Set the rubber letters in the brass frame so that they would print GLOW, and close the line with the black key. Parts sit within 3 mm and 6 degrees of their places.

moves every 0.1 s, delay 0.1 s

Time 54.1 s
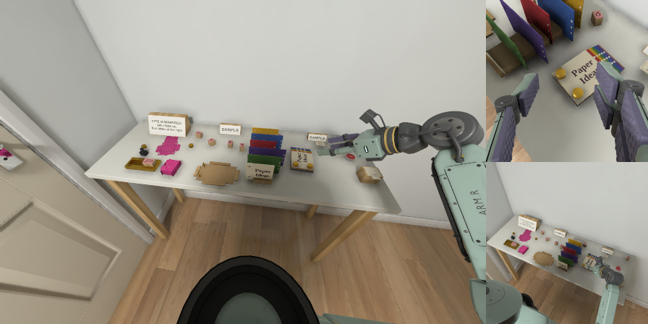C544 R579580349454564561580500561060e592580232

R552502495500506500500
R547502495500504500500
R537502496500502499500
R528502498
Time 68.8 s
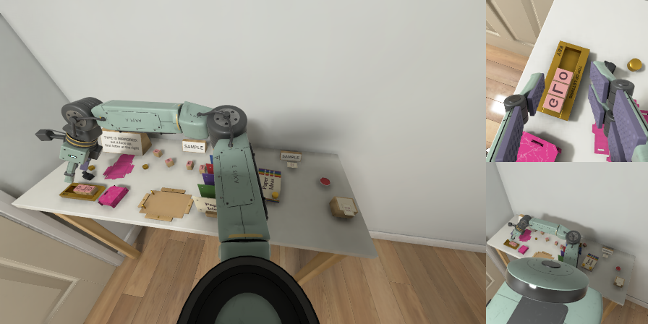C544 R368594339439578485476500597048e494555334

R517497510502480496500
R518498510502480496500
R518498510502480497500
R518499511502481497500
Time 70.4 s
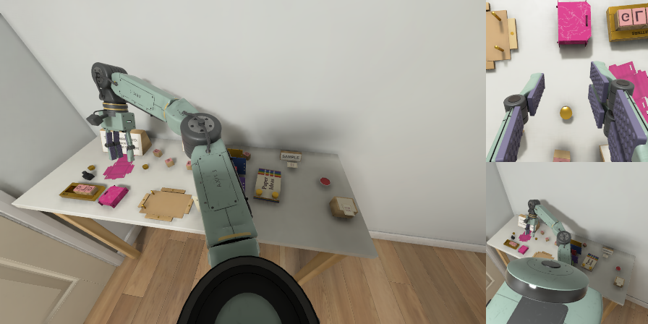C544 R400592356492590458401500517048e477556331

R519501511504480499500e497488496
R518500511504480500500
R518501511504481500500
R518502512505481500500e505492499
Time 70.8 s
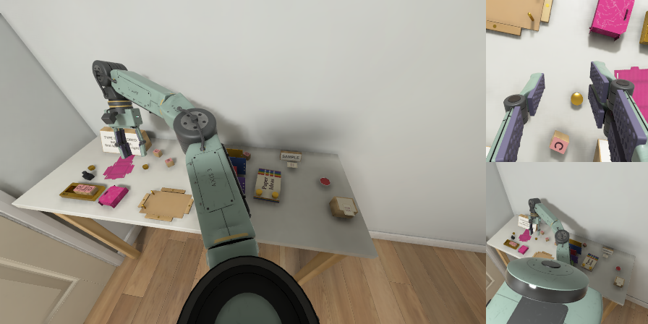C544 R408592360504593462401499488048e477552330

R517502513504481501500e505488498
R516501513504481501500e505493500
R516502515504480501500e506497501
R515504515503480502500
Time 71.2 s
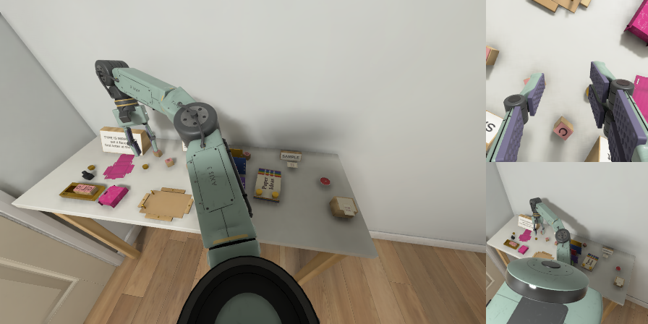C544 R415593366512595471408500460048e479549330

R516507516503481502500
R517511515503483502500
R515515511503486501500
R510518504501492501500
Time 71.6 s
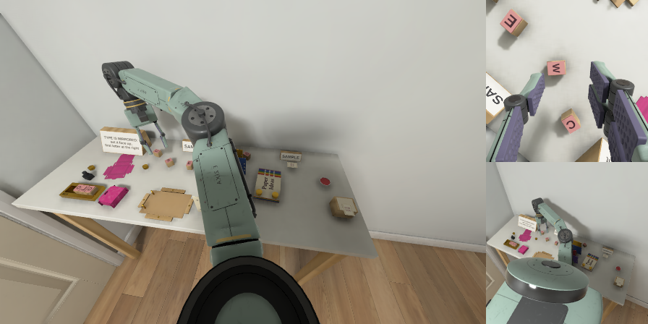C544 R422597372517596479422500437048e485550332

R504514500
R501507500
hold
hold
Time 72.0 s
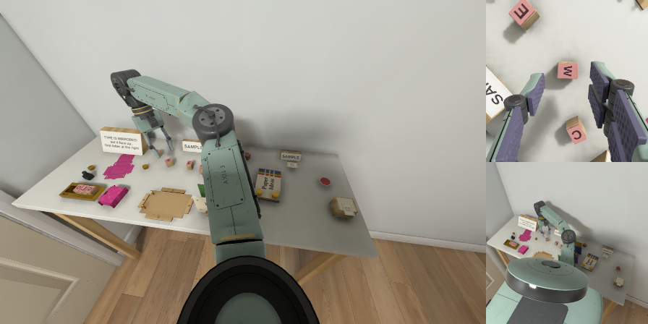C544 R424601373517597480425500434048e487551332

hold
R501508498501501500500
R503516496501502500500
R504520497500502500500
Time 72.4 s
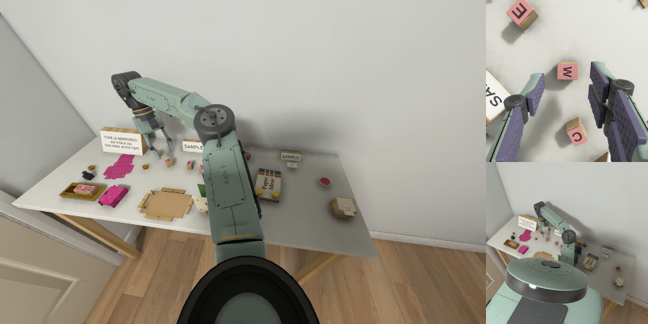C544 R425605372517597481424500435048e489552333

R503518498
R501514499500501500500
R501510499
R500507500
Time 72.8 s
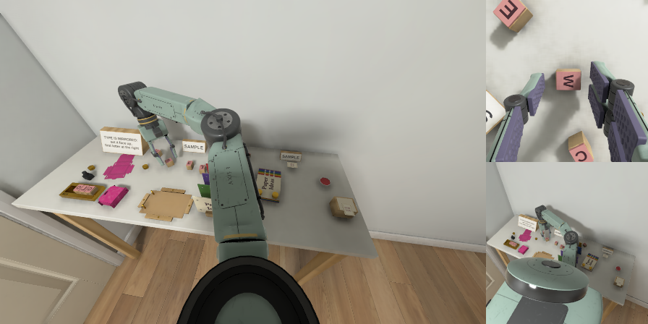C544 R425611371517597480423500436048e491555334

R500504500
hold
R500500500
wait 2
R500500500500500500460
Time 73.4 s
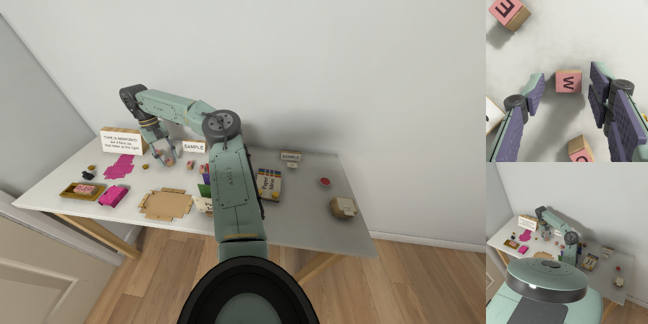C544 R425612371516597480423500436048e491556334

R500500500500500500460
R500500500500500500460
R500500500500500500460
R500500500500500500465
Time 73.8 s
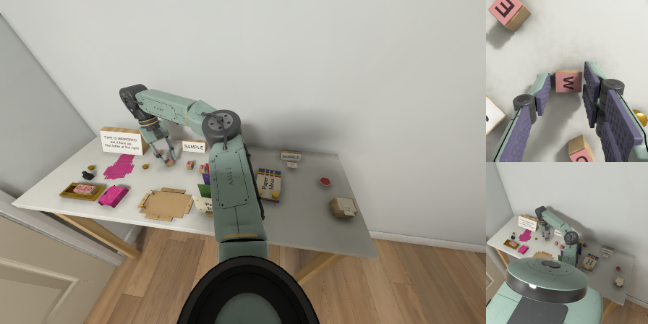C544 R425612371516597480423500436028e491556334

hold
hold
hold
R500494500
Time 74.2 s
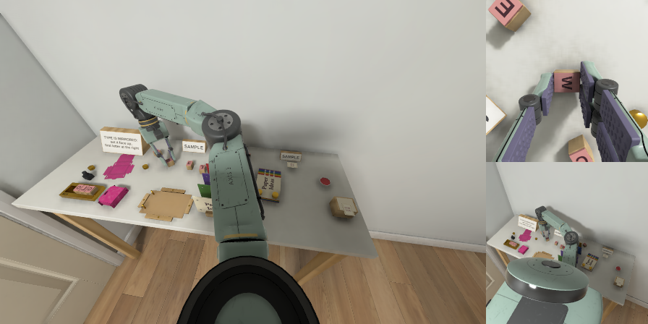C544 R425612371516597480423500436027e491556334

R500483500500501500500
R497475498500505500500
R491474495500511499500
R486478493500515499500
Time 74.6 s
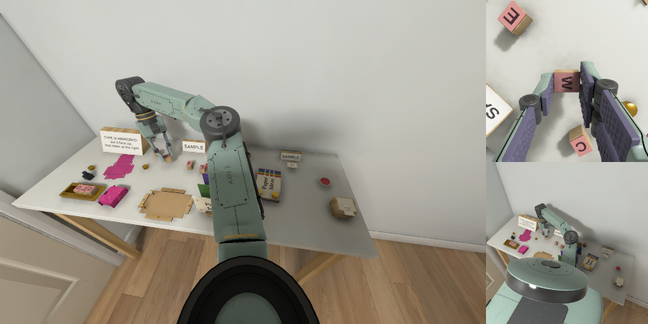C544 R424603370515597479418500442027e489552333

R483484492501517499500
R482490491501519499500
R481493490501520498500
R481494490500519499500
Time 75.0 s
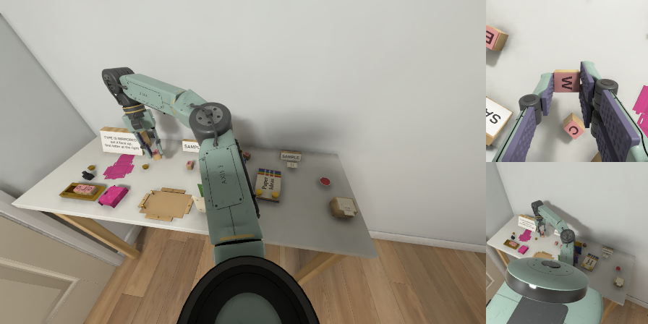C544 R416598367511597477406503467027e484550332

R480495490500519499500
R480496491500519499500
R480497491500519499500
R480497490500519499500
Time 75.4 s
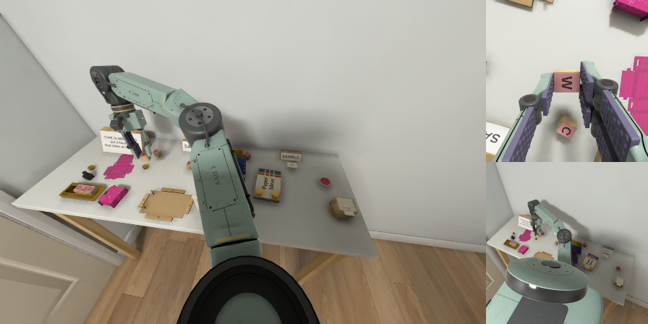C544 R408596363506596474400505494027e479549330

R480497490500519499500
R480498490500519499500
R480498490500519499500
R480498490500519499500e493494495
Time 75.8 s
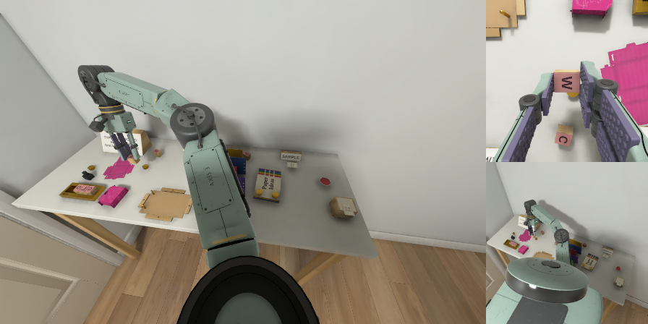C544 R399595358501596473403507522027e476549329

R480498490500520499500e492495496
R480498491500519499500e492498496
R480498491499519499500e492499496
R480498490499519499500
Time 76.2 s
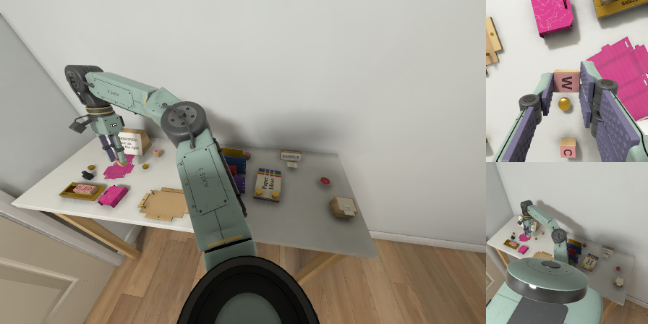C544 R390594354495596473413509549027e472547327

R480498490499519499500
R480499490499519500500
R479499490499519500500
R480499490499520499500
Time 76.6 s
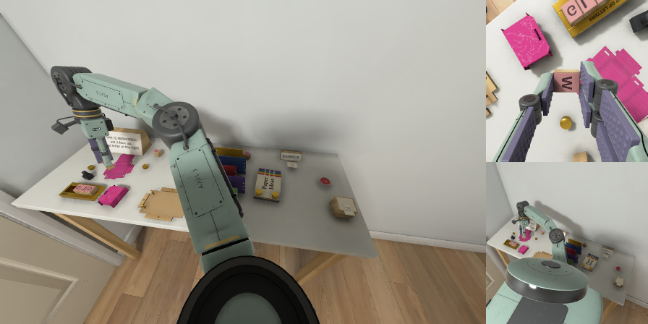C544 R382593350489596474430511571027e469547325

R480499490499520499500
R480499491499519500500
R480499491499519500500
R480499491499519500500
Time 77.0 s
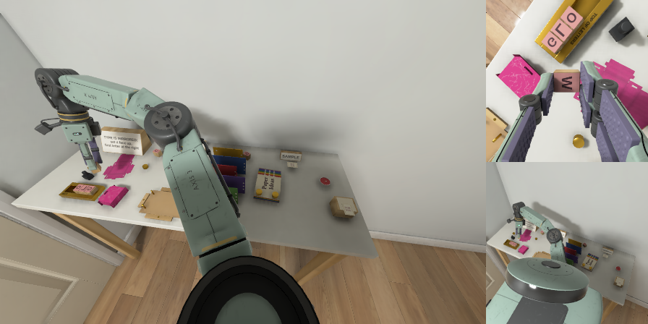C544 R373593346483596477454513588027e466546324

R480500490499519499500
R479500490499519499500
R479501491499519500500
R480502491499519501500
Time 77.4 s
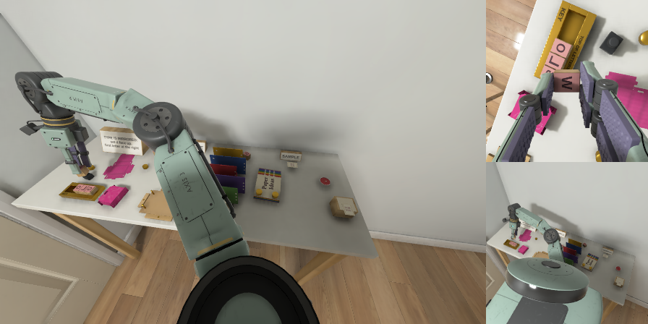C544 R364593342478596481480515597027e462545321

R481503491499519500500
R479506490499519500500
R478511489499517500500
R482515492499513501500
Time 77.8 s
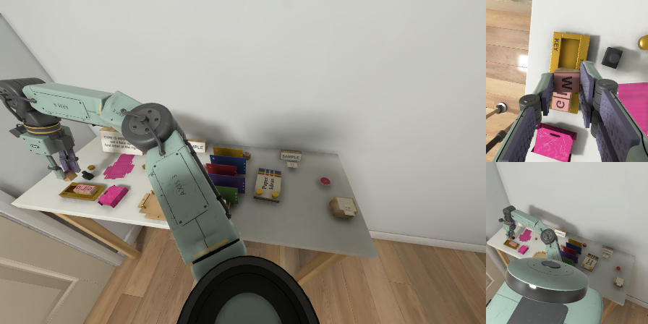C544 R355596338474595486507517598027e458545319

R490517496499507501500
R497514499
R500507500
hold
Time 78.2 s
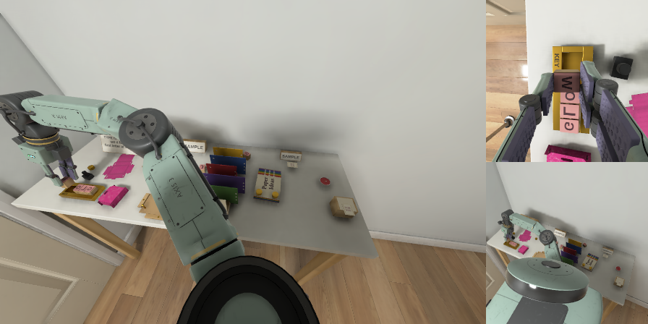C544 R353601337472595487513518598027e457547319

hold
R501507500
R501513500
R501514500
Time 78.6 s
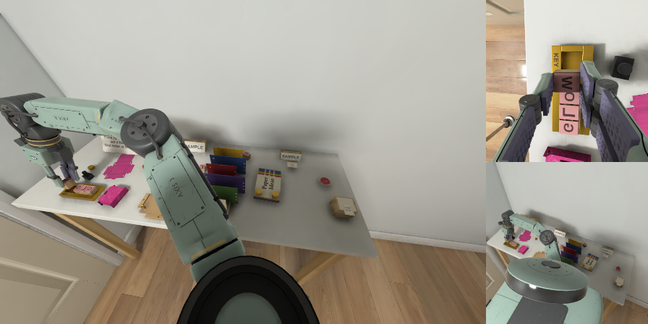C544 R353604337472595487513517598027e457548320

R501511500
R500507500
R500504501
R500503501501500500500
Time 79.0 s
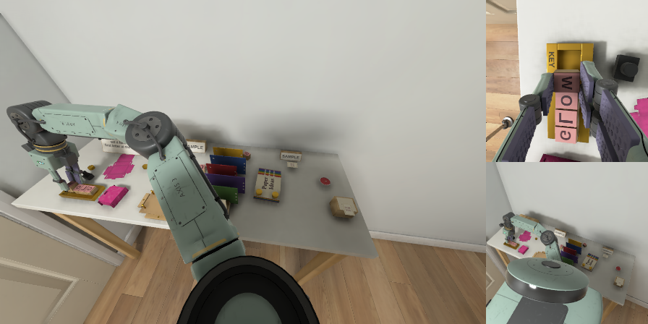C544 R353607337472595487513518598027e458550321

R501503501503500499500e500494498
R501503499506500499500
R501503498509500499500
R501505497510501499500
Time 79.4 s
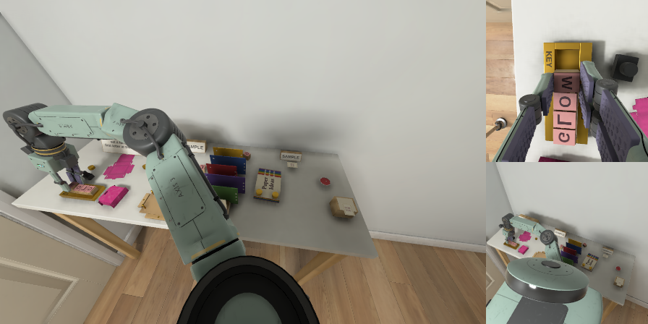C544 R353609337473596494513509599027e458546320

R501505497510500499500
R501504498506500499500
R501502499
hold
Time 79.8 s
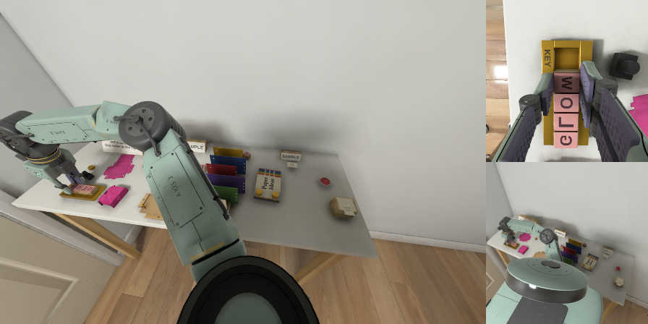C544 R354610336474596504513500599027e459543319

hold
R501502499500500499510
hold
R500501500
hold
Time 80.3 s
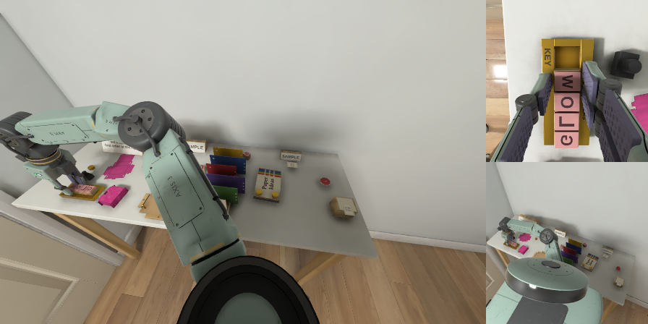C544 R354611336475597504513500599037e458543319

R500494500
R500484499
R500479500500504501500
R500484500500509503500e505494501
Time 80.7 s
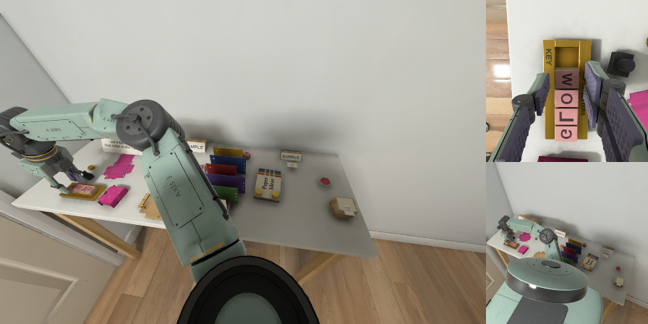C544 R354606336474597504516500599037e459541318

R500488501501514503497e507500504
R500490501501517503500e506505506
R499490501501518504500e505504505
R499490502502518504500e504501503
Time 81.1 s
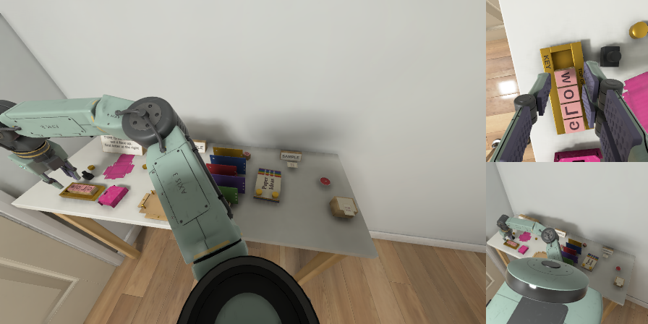C544 R354601336471595512538500593034e462542320

R499491503502518504500e500500501
R499491504502519503500e500499499
R499492507502519503500e498500498
R499493508502519503500e496503499
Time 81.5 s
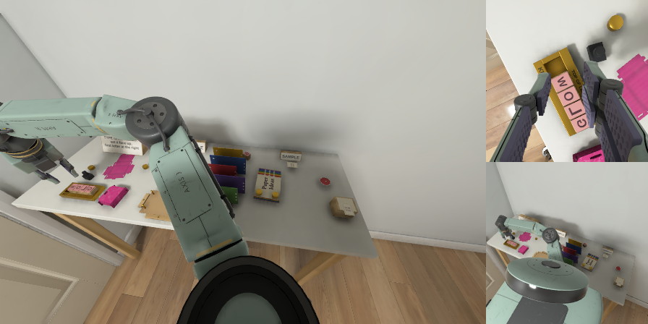C544 R353597338471593523562500579034e461542320

R499495509503518503500e495501497
R498495509503519503500
R498495509503518503500
R499496510504518502500
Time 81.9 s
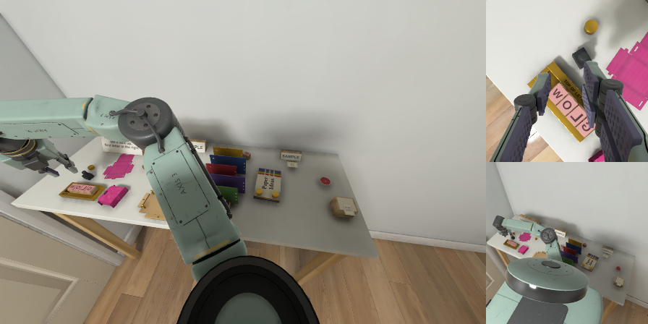C544 R353594342475591533581500559034e459541318

R499498510504519502500e488506495
R498499510504519502500e488510495
R499503509503518502500
R499505508504517501500
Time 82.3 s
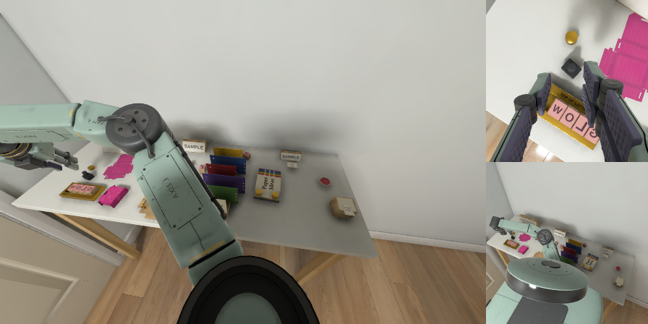C544 R352595346483588544594500535034e453543315

R499508506503514501500
R499512504502508500500
R500510503501504500500
R500505502
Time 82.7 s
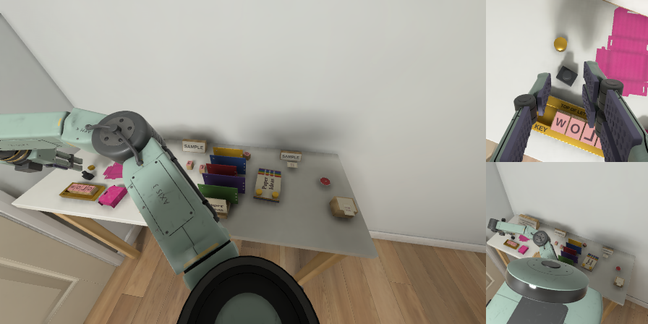C544 R352599348490587549598500521034e449546313

hold
hold
R499508504
R497515509
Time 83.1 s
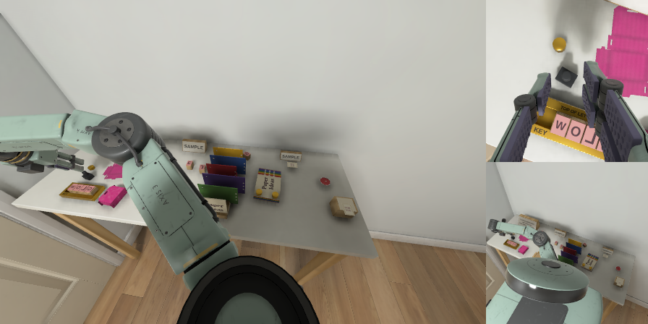C544 R352600349490587549598500521034e449546313

R497520509
R498519506
R499514504
R500510502
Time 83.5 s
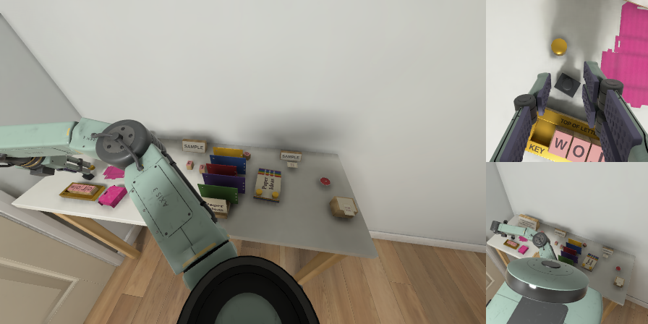C544 R351607352490587549598500521034e447551314

R500507500
R500504500
hold
R500500500
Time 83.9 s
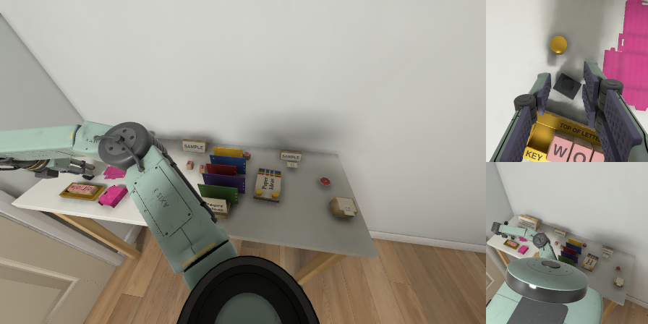C544 R351609352490587549598500521034e447552314

hold
hold
hold
R500500500500500500466
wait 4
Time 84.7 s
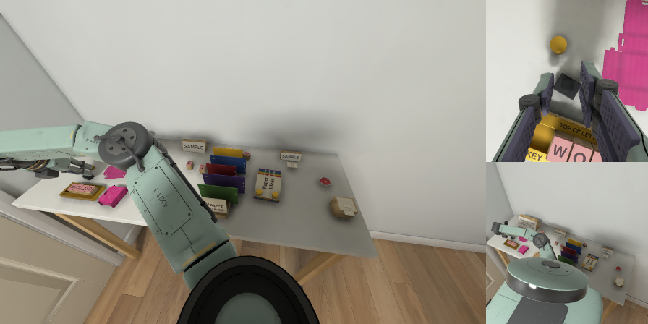C544 R351609352490587549598500521020e447552314

hold
hold
hold
R500498500
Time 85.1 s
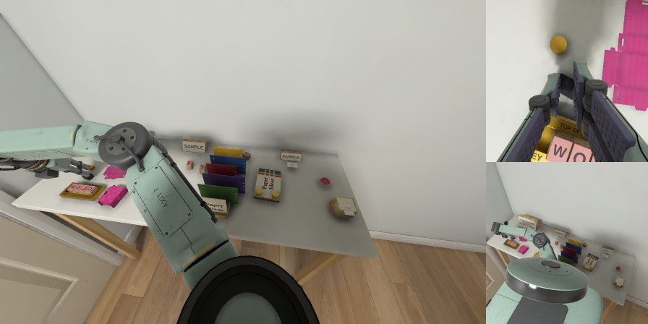C544 R351609352490587549598500521013e447552314

R500491500500499500500
R500483500500497501500
R500483500501491501500
R500488500501486501500
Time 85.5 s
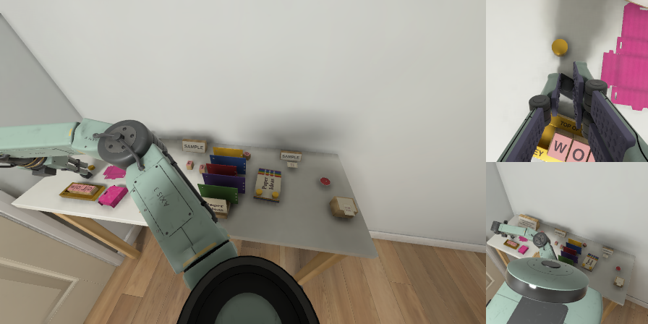C544 R351605352487587549597501524013e450549315

R499492499500483502500
R498493499499481502500
R499493498500480502500
R499493497500480502500
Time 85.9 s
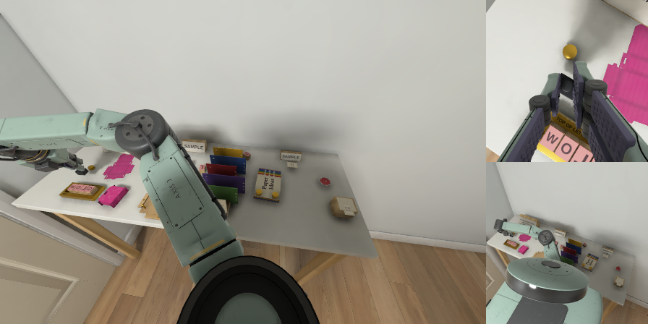C544 R350601352473586544588503548013e458547320

R499493497500481502500
R498494496499481502500
R498495495499480502500
R498496494499480502500
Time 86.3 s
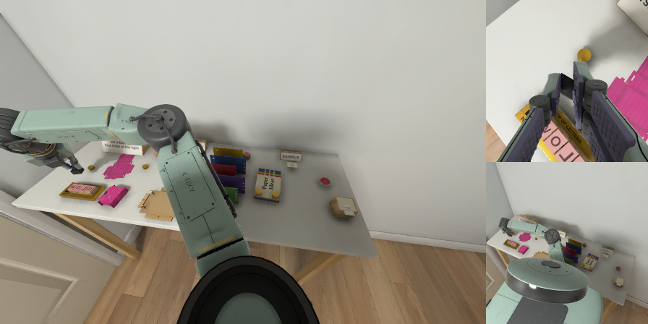C544 R350598350460585534570505571013e466548325

R498496494499481502500
R498496493499481501500
R498497493499480501500
R498496493499480501500
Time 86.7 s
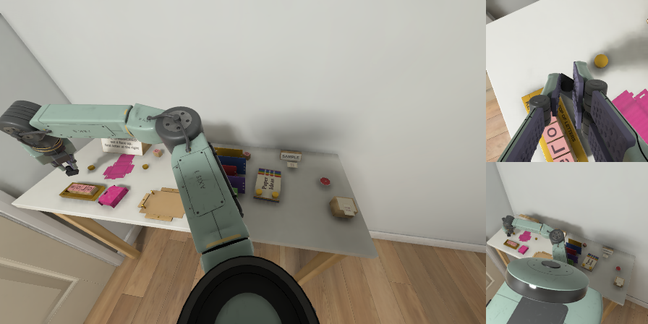C544 R349596347450584520547507588013e470551328

R498497493498480502500
R498497492498481502500
R498498492498481501500
R498498492499480501500
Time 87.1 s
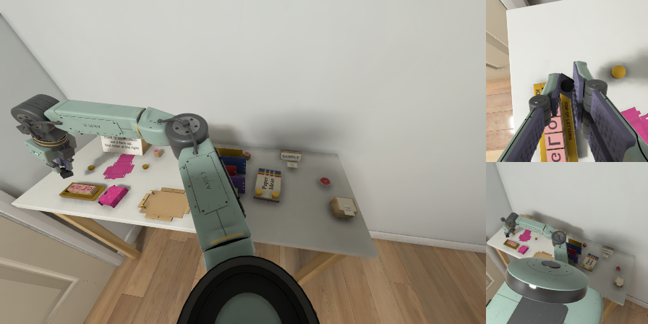C544 R348595344444583503520510597013e471557329

R498498492499480501500
R498498492498481501500
R498500491498481501500
R499502493498481501500
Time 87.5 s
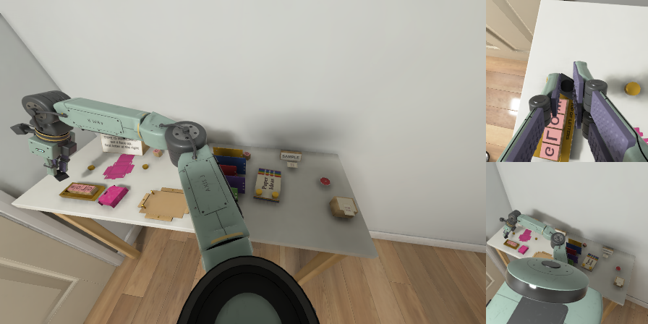C544 R347594341445582485492513599013e467562328

R499505494498481500500
R500507497499483500500
R500510498499487500500
R500512500500493500500
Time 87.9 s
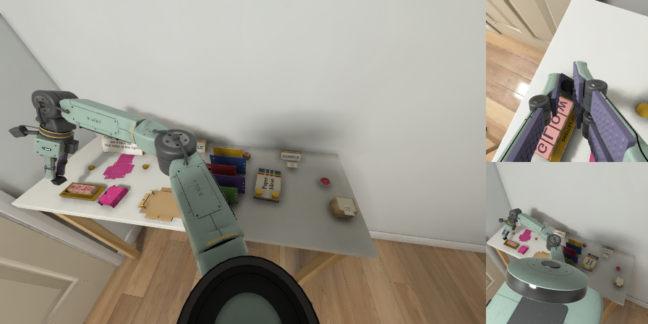C544 R347596339450581469466515593013e460565325

R500508500500497500500
hold
hold
R500506500
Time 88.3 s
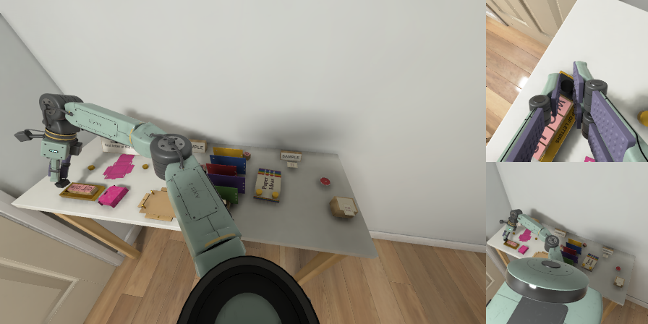C544 R347599339452581467462515591013e459566325

R501512500500499500500
R502514500
R502511500
R501507500
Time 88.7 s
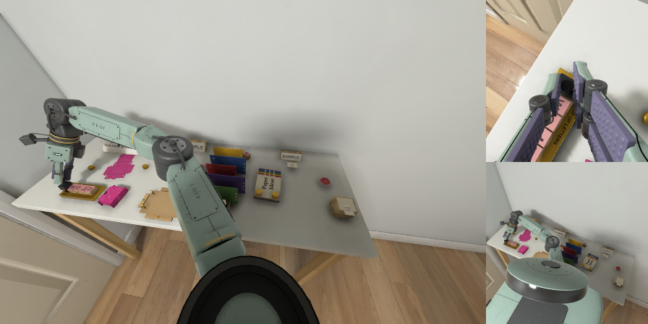C544 R348604338452581466461515591013e460569325

R500505501
R500503501501500500500
R500502501503500500500
R500502499506500499500
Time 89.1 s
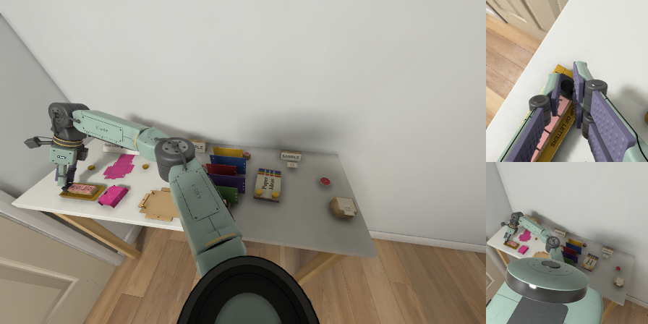C544 R348606339452581467461514591013e460569326

R500503497509500499500
R500505496510500499500
R500505496509500499500
R499504497506500499500
